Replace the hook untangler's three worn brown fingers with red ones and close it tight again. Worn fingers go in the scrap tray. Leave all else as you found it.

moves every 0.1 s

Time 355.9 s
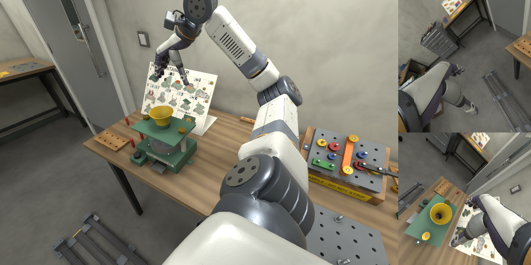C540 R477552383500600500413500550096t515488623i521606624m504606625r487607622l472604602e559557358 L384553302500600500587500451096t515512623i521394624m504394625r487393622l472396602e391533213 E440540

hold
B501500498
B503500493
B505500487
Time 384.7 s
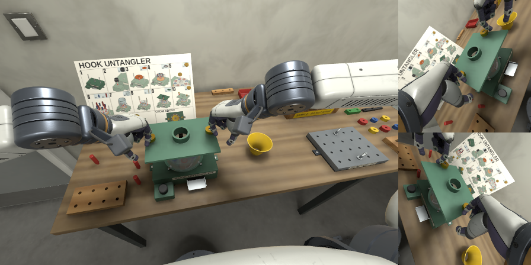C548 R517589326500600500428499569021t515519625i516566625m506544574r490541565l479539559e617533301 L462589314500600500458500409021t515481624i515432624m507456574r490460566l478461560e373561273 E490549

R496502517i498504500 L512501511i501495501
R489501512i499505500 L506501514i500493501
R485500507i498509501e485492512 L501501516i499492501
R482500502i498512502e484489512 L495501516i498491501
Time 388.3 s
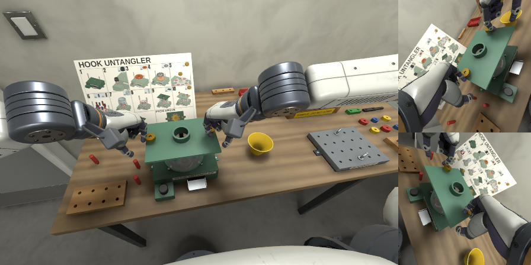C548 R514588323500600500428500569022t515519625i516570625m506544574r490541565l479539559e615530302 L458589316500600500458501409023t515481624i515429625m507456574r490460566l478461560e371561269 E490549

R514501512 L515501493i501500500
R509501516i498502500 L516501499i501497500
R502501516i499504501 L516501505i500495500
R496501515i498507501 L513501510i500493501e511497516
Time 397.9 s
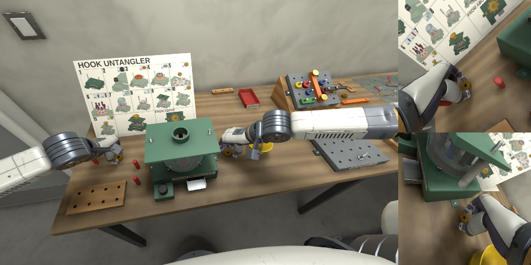C548 R528628336500600500417500556011t515531624i515570625m507545563r490543556l478542550e622550298 L425628332500600500503500400011t515469624i516431625m507455563r490457556l478458551e365573250 E490549

Rt500496500i500504500 Lt500504500i500496500
Rt500490500i500506500m500499503r500498502l500499502 L500501500t500510500i500493500m500501503r500501502l500501502
Rt500490500i500504500m500499507r500498504l500499503 Lt500510500m500501507r500503504l500501503
Ri500500501m500498507r500498507l501498506 Li499499500m500502507r500502506l501502506
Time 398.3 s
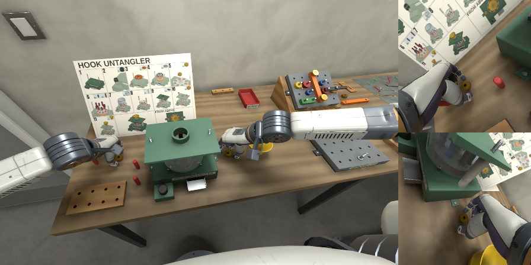C548 R528628336500600500417500556022t515522624i515576625m507543568r490541559l478541553e622550298 L425628331500600500503500400023t515478624i515424625m507456568r490459559l478459553e365573250 E490549

Rm500500506l501499503 Lm500500506r500501505l500501504
Rt500498500m500500505r500500502 Lm500500505r500500504l500500502
Rr500500502l500500502 L500499499i500501501r500501503l500500502
Rr500500502 Lr500500502
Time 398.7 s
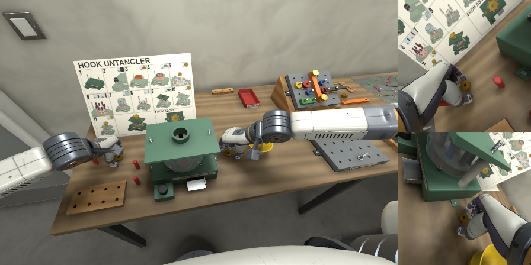C548 R528628336500600500417500556024t515520624i515574626m507543573r490541563l478540556e622550298 L425628331500600500503500400024t515480624i515426625m507457574r490460564l478460557e365573250 E490549

Ri500501500 Lr500500502
Rr500500502l500500502 Ll501500502
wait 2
R500484500500498500500 Ll500501501
R499467500500496500500t500494501i500506500
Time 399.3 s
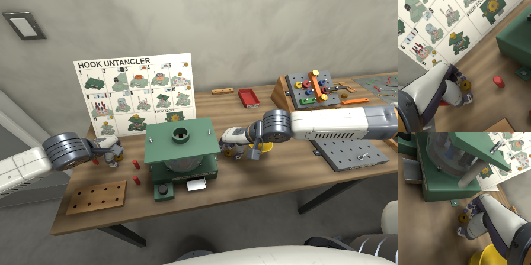C548 R528626336500600500417500555024t515520624i515575626m507543574r490541566l478540559e622550298 L425628331500600500503500400023t515480624i515426626m507457574r490460566l479461559e365573250 E490549

R498452500501492500500t500489501i500511500l501499501
R497447499500489500500
R496444499500487500500t500494500
R494444499499486500500e498481498
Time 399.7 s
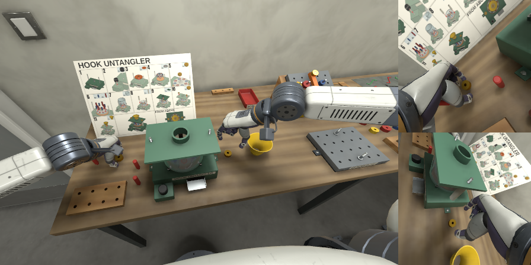C548 R527606336500600501410500544040t515509625i515585626m507543574r490541566l479539560e624543295 L425628331500600500503500400023t515480624i515426626m507457574r490460566l479461560e365573250 E490549

R491445498499486500500e495480502
R487445497500486500500e491479506
R481447496500487500500
R476450495499487500500
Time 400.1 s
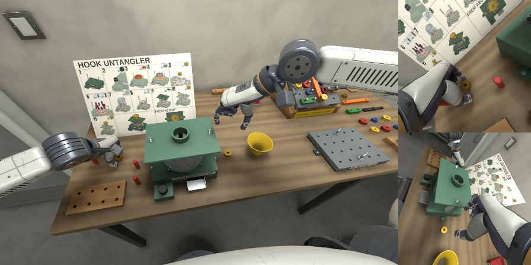C548 R522584335500600501403500526041t515509625i515585626m507543574r490541566l479539560e621535297 L425627331500600500503500400023t515480624i515426626m507457574r490460566l479461560e364573250 E490549

R467458494499487500500
R459466493500486500500
R452480491500486500500e462479528
R447494490499487500500e457482530
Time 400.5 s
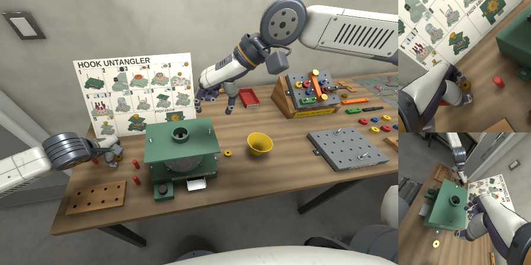C548 R507570332500600500400500507041t515509625i515585626m507543574r490541566l479539560e609527306 L425627331500600500503500400023t515480624i515426626m507457574r490460566l479461560e364573250 E490549

R447508490499487500500e456491530
R451519490500487500500e457501529
R465533493500487501500e468512523
R479542496500489501500e480519518
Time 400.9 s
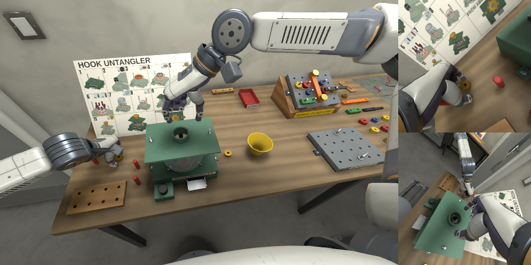C548 R489576328501600500401501489041t515509625i515585626m507543574r490541566l479539560e592526318 L426628331500600500503500400023t515480624i515426626m507457574r490460566l479461560e365573250 E490549

R492539498500493501500e491519511
R499528500t500505500i500496500e496514506
R501516500e500507502
R500508500i500496500
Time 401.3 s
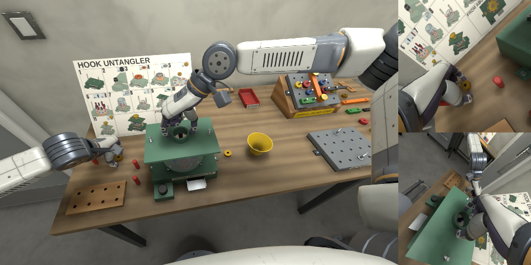C548 R486589328500600500401500483036t515512625i515583626m507543574r490541566l479539560e589532321 L425628331500600500503500400023t515480624i515426626m507457574r490460566l479461560e364573250 E490549

Rt500503500i500496500
Rt500503500i500495500
Rt500498500i500495500
Ri500499500
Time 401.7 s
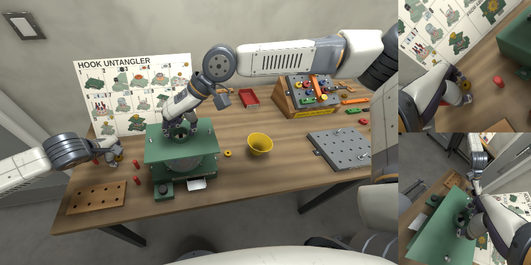C548 R486590328500600500401500483032t515513625i515579626m507543574r490541566l479539560e590532321 L425628331500600500503500400023t515480624i515426626m507457574r490460566l479461560e365573250 E490549

Rt501511498i501489498m500500499r500500499l500501499
Rt502524496i502478495m500500497r500500497l500500497
Rt502533492i503470491l501500497
R500499500m500500497r500500497l501500497
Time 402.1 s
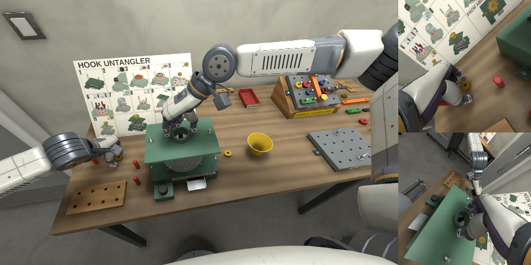C548 R486590328500600500401500483029t515515624i515576625m507543571r490541564l479539557e590532321 L425628331500600500503500400023t515480624i515426626m507457574r490460566l479461560e365573250 E490549

R500497500t503533492i504469491m500500497r500500497l501501497
R500494500t503532492m500500497
R500490500m500500497r500500497l500500498
R500487499i505469491m500500497l500500498
